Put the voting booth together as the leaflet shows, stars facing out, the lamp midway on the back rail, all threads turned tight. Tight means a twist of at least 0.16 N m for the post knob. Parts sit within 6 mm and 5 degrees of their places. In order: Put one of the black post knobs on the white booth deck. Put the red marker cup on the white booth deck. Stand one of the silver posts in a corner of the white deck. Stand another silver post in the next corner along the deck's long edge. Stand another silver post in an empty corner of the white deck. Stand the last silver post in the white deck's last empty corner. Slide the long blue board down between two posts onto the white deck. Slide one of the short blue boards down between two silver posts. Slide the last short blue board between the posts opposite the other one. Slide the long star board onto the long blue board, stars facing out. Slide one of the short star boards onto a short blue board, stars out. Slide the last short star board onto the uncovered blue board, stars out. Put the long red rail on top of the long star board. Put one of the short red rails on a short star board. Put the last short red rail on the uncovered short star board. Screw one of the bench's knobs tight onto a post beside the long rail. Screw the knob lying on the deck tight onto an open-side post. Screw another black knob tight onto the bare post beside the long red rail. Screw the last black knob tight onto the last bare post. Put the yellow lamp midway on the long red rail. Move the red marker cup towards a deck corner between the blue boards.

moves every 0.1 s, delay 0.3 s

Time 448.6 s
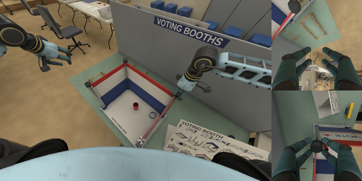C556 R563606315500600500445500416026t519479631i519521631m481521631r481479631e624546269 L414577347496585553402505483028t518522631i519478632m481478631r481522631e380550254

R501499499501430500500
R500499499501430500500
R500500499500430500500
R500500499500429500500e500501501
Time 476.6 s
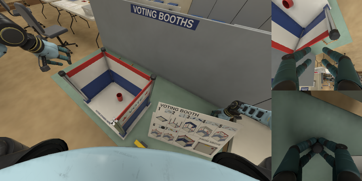C556 R658680304500600500468500405004t519492630i519512631m481514631r481490630e626573259 L414576347496585553402505483028t518522631i519478632m481478631r481522631e380550254

R481442516500475501500t499511495i500482492m500482492
R471442524500467501500
R461441529500462501500
R455441530500460501500
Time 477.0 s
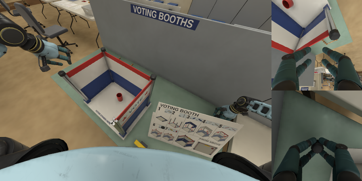C556 R657666306500600500478500402004t519492630i519512631m481514631r481490630e630564253 L414576347496585553402505483028t518522631i519478632m481478631r481522631e380550254

R450439527500459501500
R447438524500459501500
R445436519500459501500
R444435515500459501500
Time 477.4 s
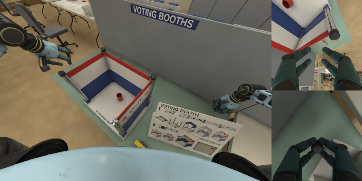C556 R647650313500600500513500401004t519492630i519512631m481514631r481490630e632558248 L414576347496585553402505483028t518522631i519478632m481478631r481522631e380550254

R443434510499459501500
R443433505499458501500e499487506 Le500501501
R443432501499458501500
R443431497500458500500
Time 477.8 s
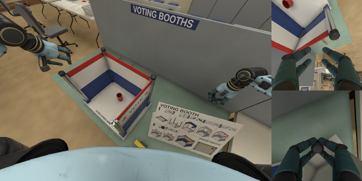C556 R630630321499600501555501416004t519492630i519512631m481514631r481490630e633554246 L414576347496585553402505483028t518522631i519478632m481478631r481522631e380550254

R443431493500459500500
R444431489500459500500
R445432485499459500500
R446433483499459500500
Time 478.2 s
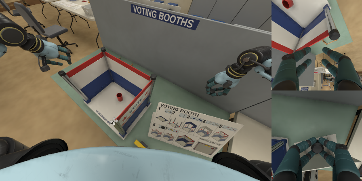C556 R610606322499600501589501454004t519492630i519512631m481514631r481490630e633550248 L414576347496585553402505483028t518522631i519478632m481478631r481522631e380550254

R448437481499458500500e491479522
R450442480499459500500e490476521
R456452480499461500500
R463465483499465500500t500510496i500482491r500518491
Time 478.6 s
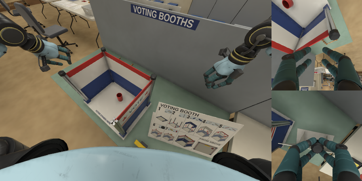C556 R592584318500600501600500497004t519492630i519512631m481514631r481490630e631546252 L414576347496585553402505483028t518522631i519478632m481478631r481522631e380551254

R473480489499471500500
R482493494499478501500
R490499498499486501500
Rt499508496i500485493m500485493r500515492
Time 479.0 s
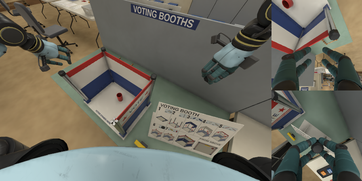C556 R579569312501600501593499538004t519492630i519512630m481514631r481490630e629539258 L414576347496585553402505483028t518522631i519478632m481478631r481522631e380551254

R498500499t499506497i500488495m500488495r500512494
Rt499506498r500513494
hold
hold
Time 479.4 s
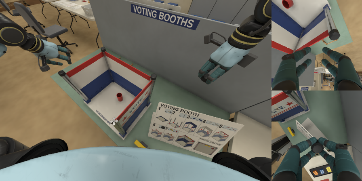C556 R575568311500600500586500552004t520492630i519512630m481514631r481490630e627538260 L414576347496585553402505483028t518522631i519478632m481478631r481522631e380551254

B500501499
B499506495
B498512489
B496519483
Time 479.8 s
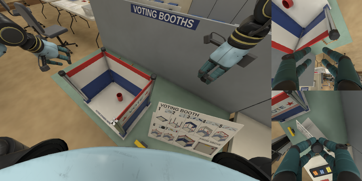C556 R575568311500600500585500552004t520492631i519512630m481514631r481489630e627538261 L414576347496585553402505483028t518522631i519478632m481478631r481522631e380550254

B495525477
B494532471
B493538466
B493543461
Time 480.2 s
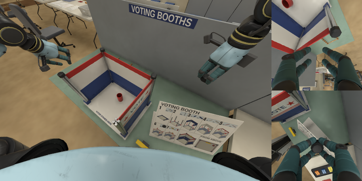C557 R575569311500600500585500552004t520492631i519512630m481514631r481489630e627538262 L413576347495585553402505483028t518522631i519478632m481478631r481522631e380550253

B492548457
B492553452
B491558448
B491561445
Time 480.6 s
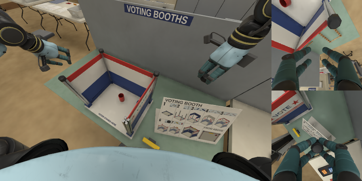C556 R575569311500600500585500552004t520492631i519512630m481514631r481489630e629538263 L414576347496585553402505483028t518522631i519478632m481478631r481522631e382551252

B490564443
B490567440
B490569438
B490570437
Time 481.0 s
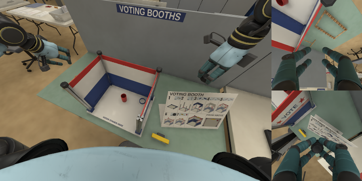C556 R575569311500600500585500552004t520492631i519512630m481514631r481489630e629538264 L414576347496585553402505483028t518522631i519478632m481478631r481522631e383551252

B489570437
B489570437
B490569437
B490568438
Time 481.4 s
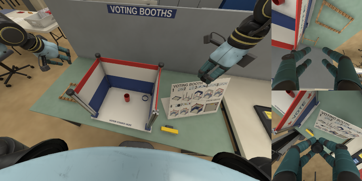C556 R575569312500600500585500552004t520492631i519512630m481514631r481489630e630538264 L414576348496585553402505483028t518522631i519478632m481478631r481522631e383551252

R501500500 B490566440
B490564443
B491561446
B491557449
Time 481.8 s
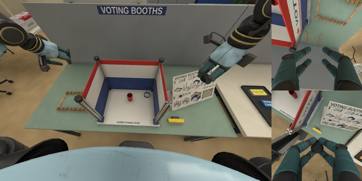C556 R575568312500600500585500552004t520492631i519512630m481514631r481489630e627538261 L414576348496585553402505483028t518522631i519478632m481478631r481522631e380551255

B492552453
B492547457
B493542462
B494536467
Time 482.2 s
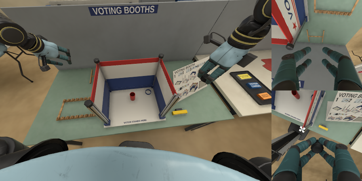C556 R575568312500600500585500552004t520492631i519512630m481514631r481489630e630538263 L414576348496585553402506483028t518522631i519478632m481478631r481522631e383551253

B495531473
B495524478
B496518484
B498511490
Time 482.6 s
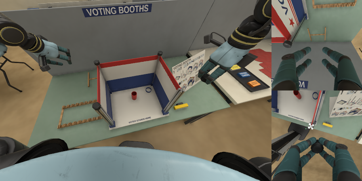C556 R575568312500600500585500552004t520492631i519512630m481514631r481489630e629538262 L414576348496585553402506483028t518522631i519478632m481478631r481522631e382551253

hold
hold
hold
hold
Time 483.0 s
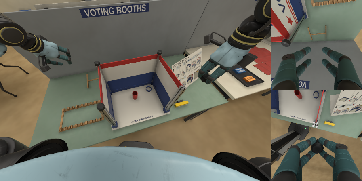C556 R575568311500600500585500552004t520492631i519512630m481514631r481489630e628538261 L414576347496585553402506483028t518522631i519478632m481478631r481522631e381551254

hold
hold
hold
hold
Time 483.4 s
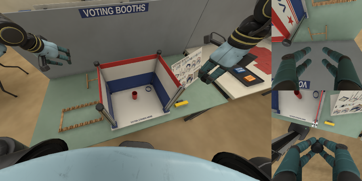C556 R575569311500600500585500552004t520492631i519512630m481514631r481489630e627538260 L414576347496585553402505483028t518522631i519478632m481478631r481522631e380551254

hold
R497513502
R492525505
R489532507
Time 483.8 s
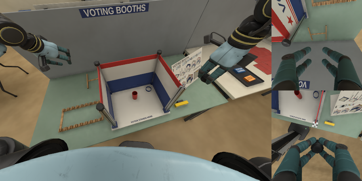C556 R575568311500600500585500552004t520492631i519512630m481514631r481489630e627538261 L414576347496585553402505483028t518522631i519478632m481478631r481522631e380550254

R490531507500499500500t499508496i501487494m501488495r501515493
R493521504t499509496i501485494m501486494r501517492
R497511501t499510495i501483492m501484493r501518491
Rt499508496i501485493m501485494r501516492
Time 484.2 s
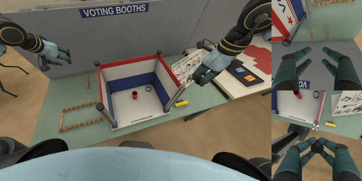C556 R573576313500600500585500552004t520492631i519512630m481514631r481489630e627539262 L414576347496585553402505483028t518522631i519478632m481478631r481522631e380551254

Rt499506497i501488495m501488495r501513494
Ri501488495m501488496r501513494
Ri501488495m501488495r501513494
Ri501488495m501488495r501513494
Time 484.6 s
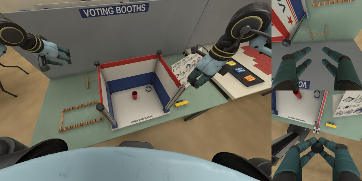C556 R571580314500600500585500553004t519492630i519512630m481514631r481490630e627540263 L414576347496585553402505483028t518522631i519478632m481478631r481522631e380550254

hold
R501500499
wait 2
R496507506
R491514513
R488519517
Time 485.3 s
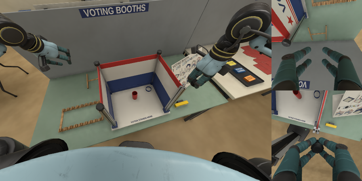C556 R572580314500600500585500553004t519492630i519512630m481514631r481490630e627541263 L414576347496585553402505483028t518522631i519478632m481478631r481522631e380550254

R488519515t499507497i501487494m501487494r501514493
R492517510t499508496i501485493m501485493r501516492
R496515504t499510496i501483492m501483492r501518491
R500511500i501482492m501482493r501519491
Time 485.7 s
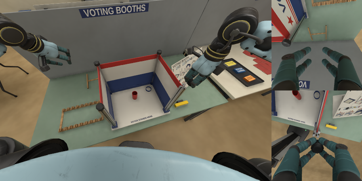C556 R569583318500600500585500553004t519492630i519512630m481514631r481490630e625541267 L414576347496585553402505483028t518522631i519478632m481478631r481522631e380551254

Rt499506498i501488495m501488496r501513494
Ri501488495m501488496r501513494
R500500499i501488495m501488495r501513494
Ri501487495m501488495r501513494
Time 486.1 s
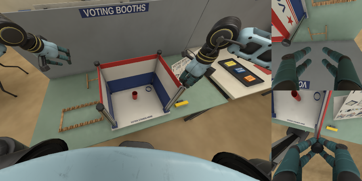C557 R567588320500600500585500553004t519492630i519512630m481513630r481490630e624542269 L414576347496585553402505483028t518522631i519478632m481478631r481522631e380550254

hold
hold
R500500498
R500501498
R500503498
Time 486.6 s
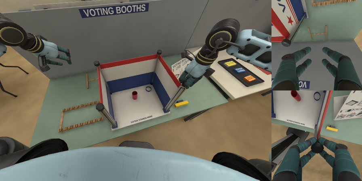C556 R567589320500600500585500553004t519492631i519512631m481514631r481490630e624543269 L414576347496585553402505483028t518522631i519478632m481478631r481522631e380550254

R500505498
R500506499
R500507499
R500507499i501487495m501487495r501513494
R500506499
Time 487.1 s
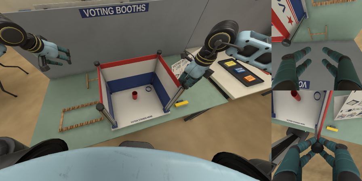C556 R567590320500600500585500553004t519492631i519512631m481514631r481490630e624543269 L414576347496585553402505483028t518522631i519478632m481478631r481522631e380550254

Ri501487494m501487494r501513494
Ri501487494m501487495r501513494
R501500498i501487494m501488495r501513494
Ri501488495m501488495r501514494
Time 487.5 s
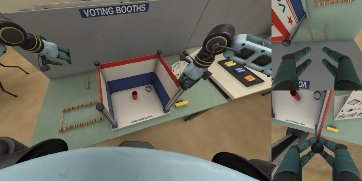C556 R567593320500600500585500553005t519492631i519512631m481514631r481490630e624544269 L414576347496585553402505483028t518522631i519478632m481478631r481522631e380550254

hold
hold
R501500500
R501500501500502500500
R501500501500518500500e499496501
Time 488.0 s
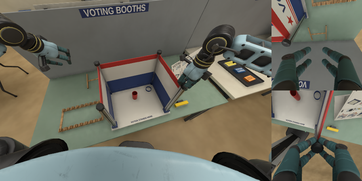C556 R567593320500600500585500553004t519492631i519512630m481514631r481489630e624544269 L414576347496585553402505483028t518522631i519478632m481478631r481522631e380550254

R501500501500539500500
R501500500500557500500
R501500499500567500500t499508497i501486494m501486494r501516493
R501500499500570500500t499509496i501484492m501484493r501517491
R501500499500571500500t499510495i501482491m501482492r501519490e499495500
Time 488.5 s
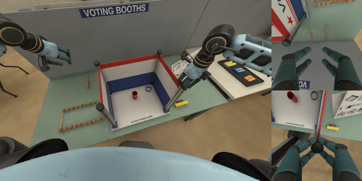C556 R567593321500600500592500539004t519492631i519512630m481514631r481489630e624543269 L414576347496585553402505483028t518522631i519478632m481478631r481522631e380550254

R501500499500571500500i501482491m501483492r501519490
R500500499500571500500i501483492m501483492r501519491
R500500499501571500500i501483492m501483492r501518491
R500500499500571500500i501483492m501483492r501518491
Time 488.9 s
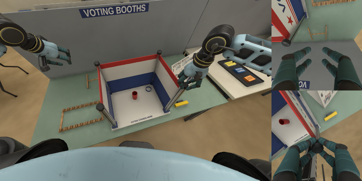C556 R567593321500600500597500475004t519492631i519512630m481513631r481490630e624543269 L414576347496585553402505483028t518522631i519478632m481478631r481522631e380551254

R501500498500571500500i501483492m501483492r501518491
R501500498500570500500i501483492m501483493r501519491e499496500
R501500499500570500500i501483492m501483493r501519491
R500499499500571500500i501483492m501483493r501519491
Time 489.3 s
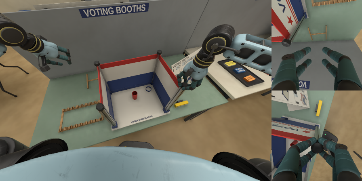C556 R567593321500600500551500414003t519492630i519512630m481513630r481490630e624542269 L414576347496585553402505483028t518522631i519478632m481478631r481522631e380550254

R500499499500571500500i501483492m501483492r501519490
R500500499500571500500t499509496i501483492m501483492r501519490
R501500499500571500500i501483492m501483492r501519490e498495501
R501499499500571500500i501483492m501483492r501519490
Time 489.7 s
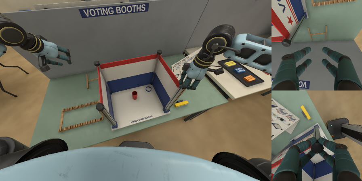C556 R568593321500600500466500406003t519492630i519512630m481513630r481490630e624541268 L414576347496585553402505483028t518522631i519478632m481478631r481522631e380550254

R500499499500571500500i501483492m501483492r501519490
R500499499500570500500i501483492m501483492r501519490
R500499499500553500500i501483492m501483492r501519490
R501499499500532500500i501483492m501483492r501519490
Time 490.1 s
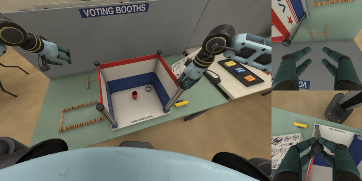C556 R568593321500600500409500458003t519492630i519512630m481513630r481490630e624540268 L414576347496585553402505483028t518522631i519478632m481478631r481522631e380550254

Ri501483492m501483492r501519490
Rt499506498i501487495m501488495r501514493
Ri501488495m501489496r501513494
Ri501488495m501488496r501513494
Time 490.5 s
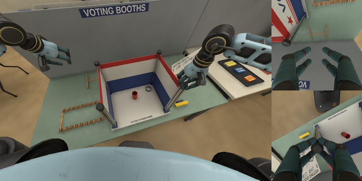C556 R567593321500600500402500520003t519492630i519512630m481513630r481490630e623539268 L414576347496585553402505483028t518522631i519478632m481478631r481522631e380550254

Rt499504498i501493497m501493497r501508496
R500500498t500501499i500499499m500498499r500502499
Rt500498500i500502500m500501500r500499500
Rt500496500i500503500m500503500r500497500
R500500499500492501500t500490500i500508500m500508500r500492500
R500500499500472501500t499488500i500510500m500510500r500490500
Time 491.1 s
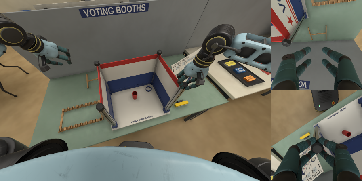C556 R568593321500600500403500524006t519491631i519513631m481515631r481489630e624539268 L414576347496585553402505483028t518522631i519478632m481478631r481522631e380550254

R500500499500452500500t499489500i500510500r500490500
R500499498500438500500t499495500i500502500m500501500r500495500e499501502
R500499498500432500500t500500501m500497500r500499500
R500499499500430500500t500502500
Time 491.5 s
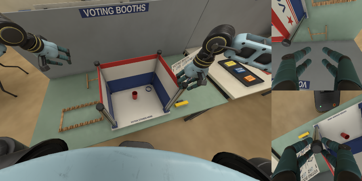C556 R567593321499600500400499508024t519480631i519521631m481522631r481481631e624540268 L414576347496585553402505483028t518522631i519478632m481478631r481522631e380550254

R501500499500429500500t500502500
R501500499500429500500r500501501e500502501
R501500499500429500500
R500499499501430500500
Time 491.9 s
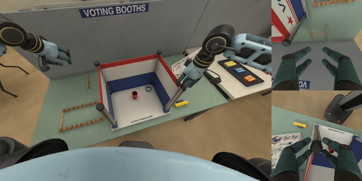C556 R567593321500600500421500439027t519479631i519521631m481521631r481478630e624541268 L414576347496585553402505483028t518522631i519478632m481478631r481522631e380550254

R500499499501430500500
R500499498501430500500e500500500
R501500498500429500500
R501499499500429500500
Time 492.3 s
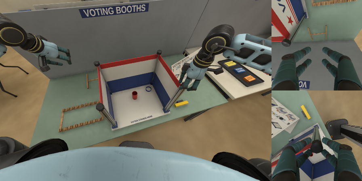C556 R567593321500600500487500401026t519479631i519521631m481520631r481479631e624541269 L414576347496585553402505483028t518522631i519478632m481478631r481522631e380550254

R501500499500429500500
R500500499500429501500
R500499499501430501500e500501500
R500500499500430501500
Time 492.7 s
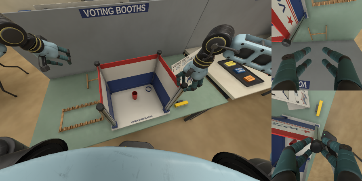C556 R567593320500600500553500415026t519479631i519521631m481520631r481479631e624542269 L414576347496585553402505483028t518522631i519478632m481478631r481522631e380550254

R501499499501430500500
R501500498501429500500
R501499499501429500500
R500499499500429500500e500502501
